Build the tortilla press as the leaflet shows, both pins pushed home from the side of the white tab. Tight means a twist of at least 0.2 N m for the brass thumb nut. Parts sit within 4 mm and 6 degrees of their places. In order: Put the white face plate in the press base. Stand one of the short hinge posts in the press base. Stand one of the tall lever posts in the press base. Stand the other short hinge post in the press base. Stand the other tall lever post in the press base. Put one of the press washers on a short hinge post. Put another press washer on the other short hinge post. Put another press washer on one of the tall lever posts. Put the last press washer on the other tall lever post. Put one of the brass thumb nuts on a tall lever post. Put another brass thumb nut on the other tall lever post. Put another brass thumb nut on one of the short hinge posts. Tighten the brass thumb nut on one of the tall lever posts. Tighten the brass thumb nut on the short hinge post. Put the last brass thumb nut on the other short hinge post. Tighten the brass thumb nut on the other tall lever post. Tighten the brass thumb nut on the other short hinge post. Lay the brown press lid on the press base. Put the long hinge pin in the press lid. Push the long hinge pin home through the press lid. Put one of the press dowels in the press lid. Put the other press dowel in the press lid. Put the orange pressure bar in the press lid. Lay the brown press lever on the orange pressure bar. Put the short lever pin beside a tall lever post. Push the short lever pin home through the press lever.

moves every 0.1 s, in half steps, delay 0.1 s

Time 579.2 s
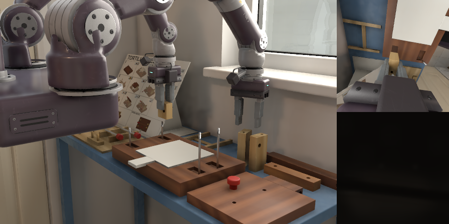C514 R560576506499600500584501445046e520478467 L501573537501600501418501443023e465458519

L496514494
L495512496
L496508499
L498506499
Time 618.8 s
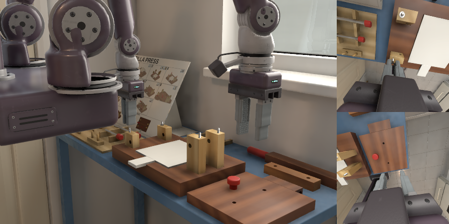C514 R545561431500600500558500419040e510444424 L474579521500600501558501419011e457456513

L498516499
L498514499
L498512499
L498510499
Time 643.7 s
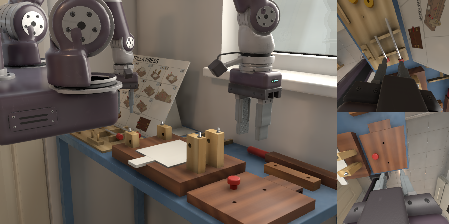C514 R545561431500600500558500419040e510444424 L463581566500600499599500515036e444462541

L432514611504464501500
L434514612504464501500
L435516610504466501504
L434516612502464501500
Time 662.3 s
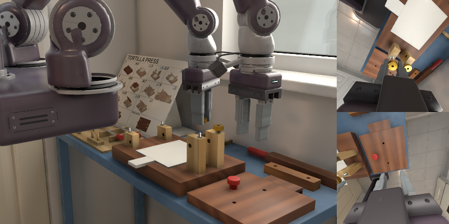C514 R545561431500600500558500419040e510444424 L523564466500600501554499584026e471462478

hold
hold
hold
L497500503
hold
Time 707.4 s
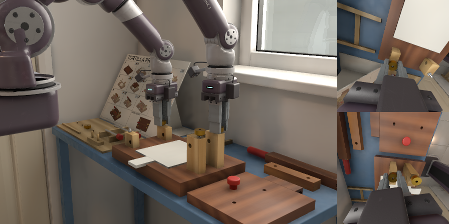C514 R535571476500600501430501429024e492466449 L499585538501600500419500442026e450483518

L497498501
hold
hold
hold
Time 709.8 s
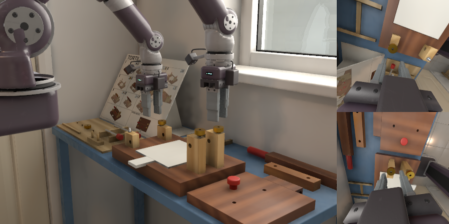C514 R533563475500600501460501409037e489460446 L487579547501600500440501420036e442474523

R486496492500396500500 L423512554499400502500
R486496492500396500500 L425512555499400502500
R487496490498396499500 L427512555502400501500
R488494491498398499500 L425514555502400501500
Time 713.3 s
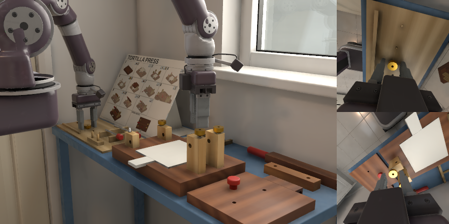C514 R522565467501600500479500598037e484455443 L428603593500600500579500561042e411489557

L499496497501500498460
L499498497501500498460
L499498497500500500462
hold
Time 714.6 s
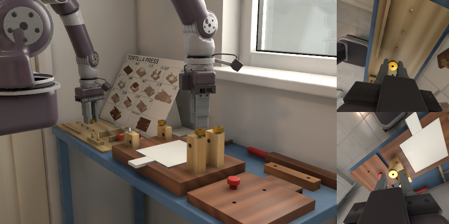C514 R522565467501600500479500598037e484455443 L436593580500600501569499573026e418476546

L566460397498464499500
L564460396498464499500
L566460397498464499500
L566460397498464499500
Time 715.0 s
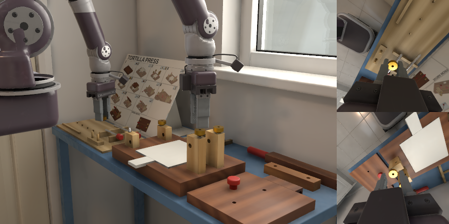C514 R522565467501600500479500598037e484455443 L451585558500600501546499589026e427466531

L566460397498464499500
L567460395499462497500
L565462399499464497500
L557466408498468499500
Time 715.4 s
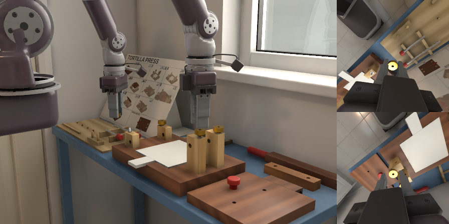C514 R522565467501600500479500598037e484455443 L466576535501600501520498598026e433460515

L546476426498474499500
L528498455498484499500
L514516480498492499500
L505514493
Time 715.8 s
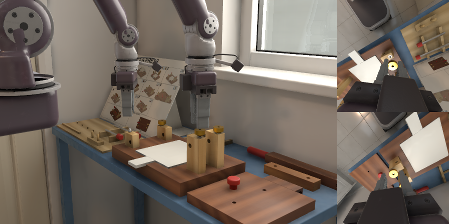C514 R522565467501600500479500598037e484455443 L474574522500600501504499600026e437461509

hold
hold
hold
hold
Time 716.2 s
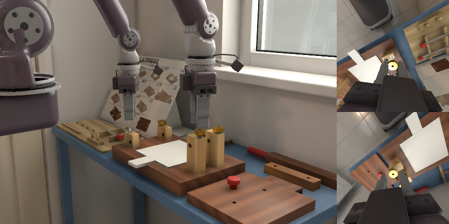C514 R522565467501600500479500598037e484455443 L475575522501600500503499600026e437461509

L496510499
L495522496
L495526496
L497524497498500499500
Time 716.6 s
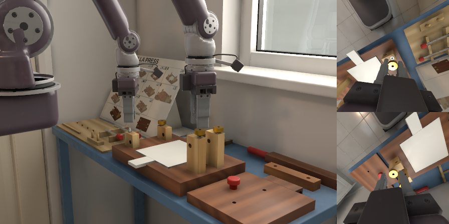C514 R522565467501600500479500598037e484455443 L474579521500600500503500600026e439464509

L497518497
L496512499
L498508499
L498508499
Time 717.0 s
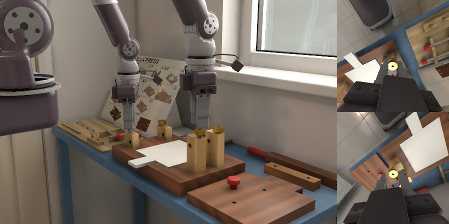C514 R522565467501600500479500598037e484455443 L474583521500600500503500600026e440466510

hold
L498500499
hold
hold
R498510499500498500500
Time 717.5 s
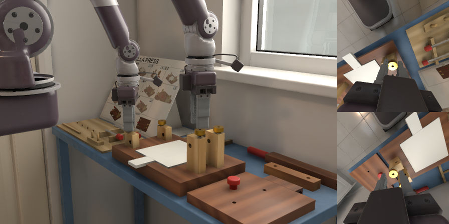C514 R522565467501600500479500598037e484455443 L474583521500600500503500600026e440467510

R498522499
R498526499
R498522499502500501500
R498512499
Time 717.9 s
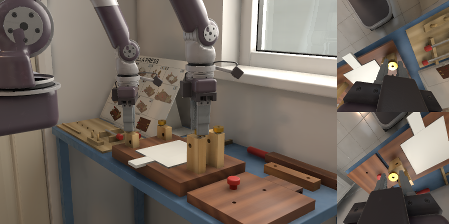C514 R522570467500600501478499598037e486458444 L474583521500600500503500600026e440467510

R498504499500500500500
hold
hold
R498496499500500500464
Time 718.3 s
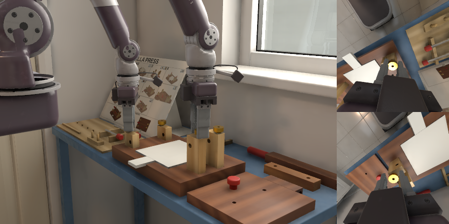C514 R522571467500600501478499598037e486459444 L474583521500600500503500600026e440467510

hold
hold
R498498499
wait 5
R497498501
hold
hold
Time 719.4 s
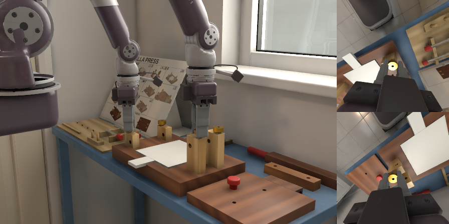C514 R522571467500600501478499598024e486459444 L474583521500600500503500600026e440467510

R497498501500530500500 L498500499500530500500
R498498499500564500500 L498500499500564500500
R498498499500590500500 L498500499500590500500
R498498499500606500500 L498500499500606500500
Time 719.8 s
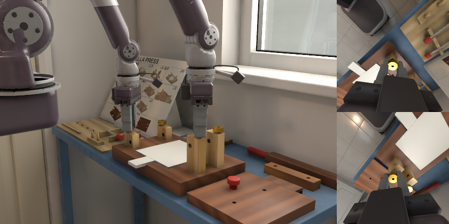C514 R522571467500600501521499598024e486459444 L474584521500600500544500590026e440467510

R498498499500610500500 L498500499500610500500
R496498499500612500500 L498500499500612500500
R496498499500610500500 L498500499500612500500
R496498499499610502500 L498500499500612500500
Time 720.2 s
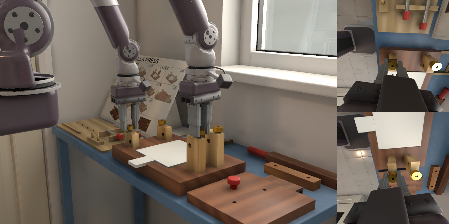C514 R522571467501600501587499549024e486459444 L474584521500600500597500526026e440467510

R496498499499610502500 L496500499500610500500
R496498499500612500500 L496500499500610500500
R496498499499610502500 L496500499500612500500
R496498499499610502500 L496500499500612500500
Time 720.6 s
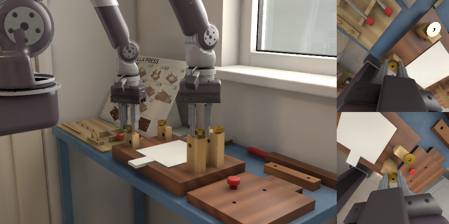C514 R523571467500600501594500467024e486459444 L474584521501600500583499444026e440467510

R496498499500612500500 L496500499500612500500
R496498499500612500500 L496500499500610500500
R496498499499610502500 L496500499500610500500
R496498500499612502500 L496500499500612500500
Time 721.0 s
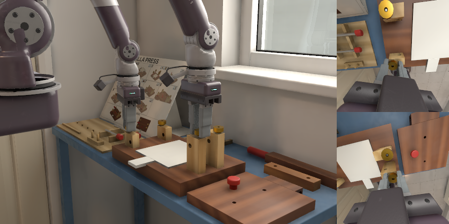C514 R523571467500600501537500407024e486459444 L474584521501600500512500401026e440466510

R496498500500612500500 L496500499500610500500
R496498500500612500500 L496500499500610500500
R496498500500612500500 L496500499500612500500
R496498500500610500500 L497500501500612500500
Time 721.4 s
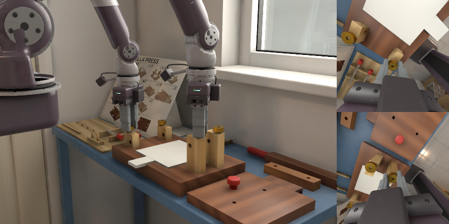C514 R523571467500600501454501411024e486459444 L474584521501600500433500425026e440467510

R496498500500610500500 L497500501500612500500
R496498500500612500500 L497500501500612500500
R496498500500612500500 L497500501500612500500
R496498500500612500500 L497500501500612500500
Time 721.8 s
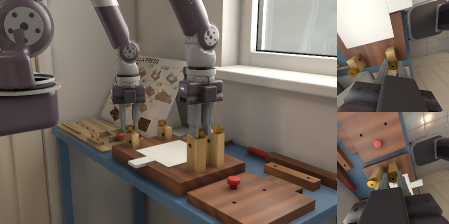C514 R522571467500600501403501477024e486459444 L474584521500600499400500502026e440467510

R496498500500612500500 L497500501500610500500
R496498500500610500500 L498500499500608500500
R496498500500594500500 L498500499501594498500
R496498500500574500510 L498500499501576498510
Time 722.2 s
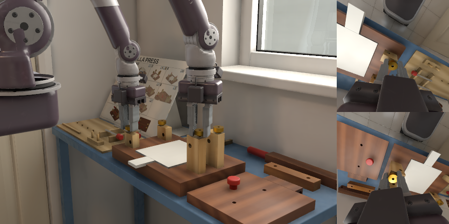C514 R522571467501600501415500553024e486459444 L474584521500600500431500572026e440467510

R496498500500544500508 L498500499500544500506
L498500499500514500500
hold
R500498500500494500500 L499498502500494500500
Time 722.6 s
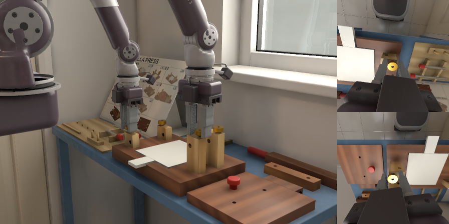C514 R522571467500600501427500569032e486459444 L474584521500600500447500585032e440467510

R500498500500468500500 L499498502500468500500
R498498499500438500500 L498498499500438500500
R498498499500414500500 L498498499500414500500
R498498499500398500500 L498498499501398498500
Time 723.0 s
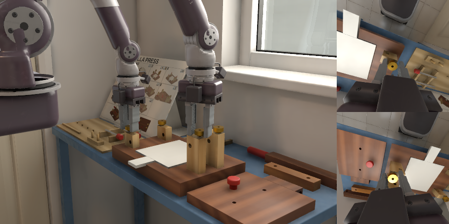C514 R522571467500600500405500532032e486459445 L474584521500600500416500555032e440467510

R498498499500392500500 L498498499501390498500
R497498501500390500500 L498498499500390500500
R497498501502388501500 L498498499500390500500
R498498499502388501500 L498500499500388500500
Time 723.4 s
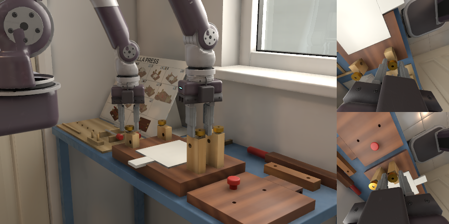C514 R522571467500600501413501450032e486459445 L474584521501600500404501474032e440467510

R498498499500390500500 L496500499500388500500
R498498499500390500500 L498498499500390500500
R498498499500388500500 L498498499500388500500
R498498499500390500500 L498498499500390500500
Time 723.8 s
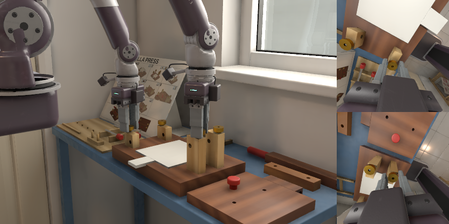C514 R522571467500600501480501402032e486459444 L474584521501600500457500410032e440467510

R498498499500388500500 L498498499500388500500
R498498499500388500500 L498498499500390500500
R498498499500388500500 L498498499498388499500
R498498499500390500500 L498498499498390499500
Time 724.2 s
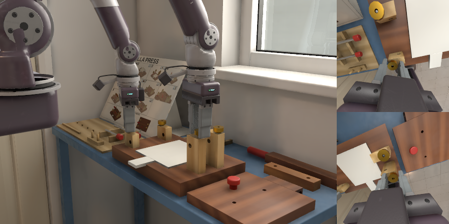C514 R522571467500600501561500421032e486459444 L474584521500600500540500408032e440467510

R498498499500390500500 L497498501500390500500
R498498499500388500500 L498500499500388500500
R498498499500390500500 L498500499500388500500
R497498501501390498500 L498498499500390500500
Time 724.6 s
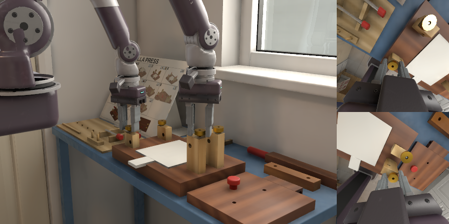C514 R522571467500600500600500494032e486459445 L474584521500600500595500470032e441467510

R497498501503388499500 L498498499500388500500
R496498499500388500500 L498498499500388500500
R498498499500390500500 L498498499501390498500
R498498499500388500500 L498498499501390498500
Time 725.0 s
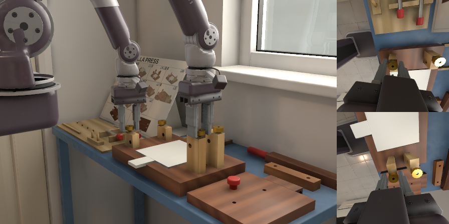C514 R522571467500600501570500572032e486459444 L474584521500600500585500552032e440467510

R498498499500388500500 L498498499500388500500
R498498499500392500500 L498498499500390500500
R498498499501406498500 L498498499500406500500
R498498499503424499468 L498498499500426500468
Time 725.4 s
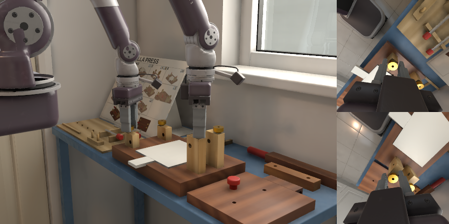C514 R522571467500600500497500600032e486459445 L474584521501600500522500598032e440467510

R498498499500456500500 L497498501500456500500
hold
hold
hold
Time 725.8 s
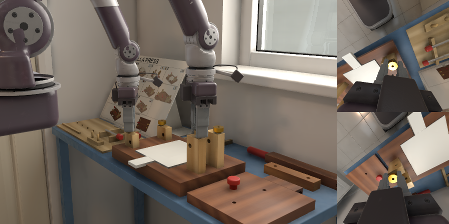C514 R522571467500600500478500598024e486459444 L474584521501600499503501600026e440467510

R497498501500500500500
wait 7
R497498501500532500500 L496500500500530500500
R497498501500564500500 L496500500500564500500
R498498499500588500500 L496500500502588501500
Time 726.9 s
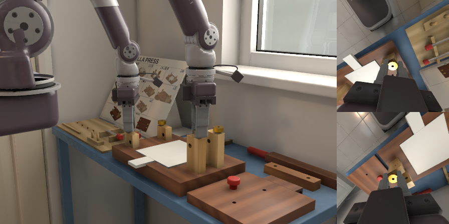C514 R522571467500600500495500600024e486459444 L474584521501600499519500598026e440467510

R498498499500604500500 L496500500502604501500
R498498499500610500500 L496500500500612500500
R498498499500610500500 L496500500500612500500
R498498499500612500500 L496500500500612500500
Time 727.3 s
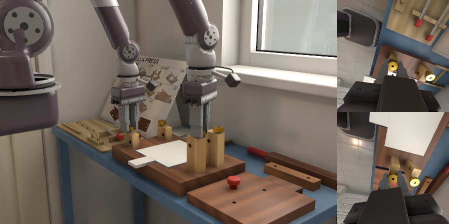C514 R522571467500600501567499574024e486459444 L474584521501600500583500556026e440467510

R496498499500610500500 L496500500500612500500
R496498499500610500500 L496500500500612500500
R496498499499610502500 L496500500500610500500
R496498499499610502500 L495500502500610500500
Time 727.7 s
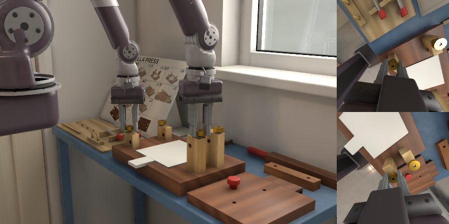C514 R522571467500600501600500498024e486459444 L474584521501600500596499474026e440467510

R496498499500612500500 L496500500500612500500
R494498498499612502500 L496500500502614501500
R494498498499610502500 L496500500502612501500
R494498498499612502500 L496500500500610500500
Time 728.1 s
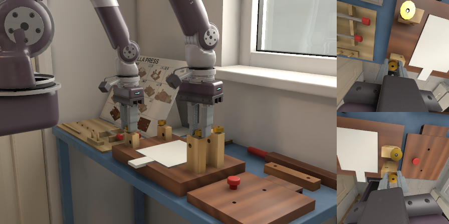C514 R523571467501600501565500424024e486459444 L474584521501600500543500410026e440467510

R494498500499612502500 L496500500500612500500
R494498500499612502500 L496500500500612500500
R494498500500612500500 L496500500500612500500
R494498500500612500500 L497500501500612500500
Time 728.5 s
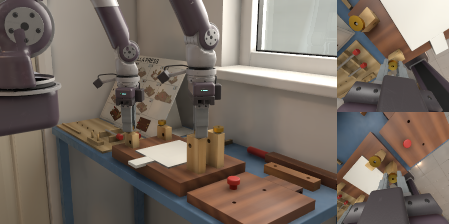C514 R523571467501600501484501401024e486459444 L474584521501600500461500408026e440467510

R494498500499612502500 L497500501500612500500
R494498500499612502500 L497500501500612500500
R495498502500610500500 L497498501500610500500
R495498502500610500500 L496500500500610500500
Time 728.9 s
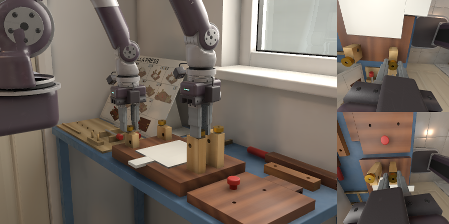C514 R523571467500600500415501447024e486459444 L474584521500600500405500470026e440467510

R495498502500612500500 L496500500500612500500
R495498502500610500500 L496500500500610500500
R495498502500606500500 L496500500500606500500
R497498503500594500500 L496500500500594500500
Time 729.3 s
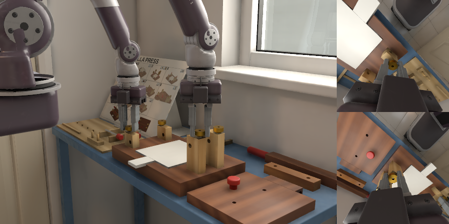C514 R522571467500600500404500529024e486459444 L474584521500600500414500552026e441467510

R497498501500576500510 L496498500500576500510
R497498501500542500508 L496498500500542500506
R497498501500514500500 L497498501500514500500
hold
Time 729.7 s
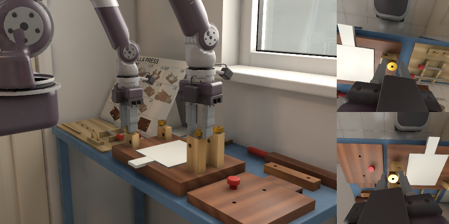C514 R522571467500600500427500569032e486459444 L474584521500600500446500584032e441467510

R498498499500494500500 L500498500501494498500
R498498499500468500500 L498498499501468498500
R498498499500438500500 L498498499500438500500
R497498501500412500500 L498498499500414500500
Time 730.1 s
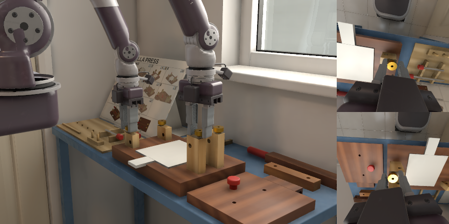C514 R522571467500600500417500556032e486459445 L474584521500600500433500574032e440467510

R497498501500396500500 L498500499500396500500
R498498499500390500500 L498500499500390500500
R498498499502390501500 L497498501500390500500
R498498499502390501500 L498498499500390500500
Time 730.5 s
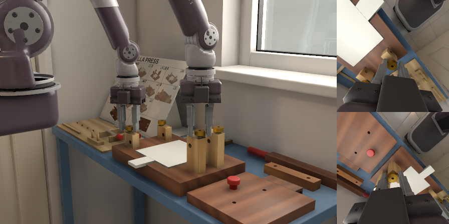C514 R522571467500600500402500480032e486459445 L474584521500600500400500505032e440467510

R498498499500390500500 L498498499500388500500
R496498499500390500500 L498498499500390500500
R496498499500390500500 L498498499500390500500
R498498499500390500500 L498498499500390500500
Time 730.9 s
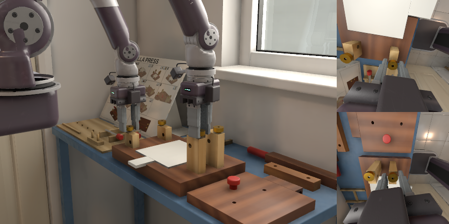C514 R522571467500600501451501413032e486459444 L474584521500600500431500428032e440467510

R498500499500388500500 L498498499500390500500
R498500499500388500500 L498498499500388500500
R498498499500390500500 L498500499500388500500
R498498499500388500500 L496500499500388500500
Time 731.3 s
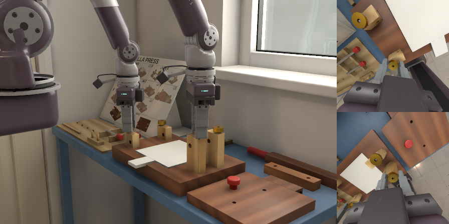C514 R522572467500600500533500406032e486459445 L474584521500600500509500400032e441467510

R498498499500390500500 L498498499500390500500
R498498499500390500500 L498498499500390500500
R498498499500388500500 L498498499500388500500
R497498501500388500500 L498498499500388500500
